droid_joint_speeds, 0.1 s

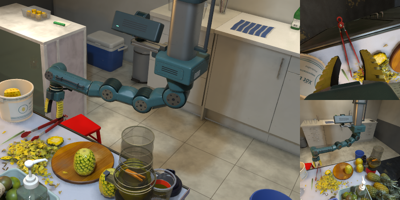R joints -16 64 19 18 11 -97 -71, 587 156 869, 0 19 -98, -100 2 0, 57. Torso joints 188. Base. Camera -599 1291 1949, 42 -75 -51, -84 -53 8

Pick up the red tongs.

[0.04, 0.04, -0.18, -0.02, 0.00, 0.14, -0.07, 0.39, 0.000, 0.001, 0.004, 0.00]
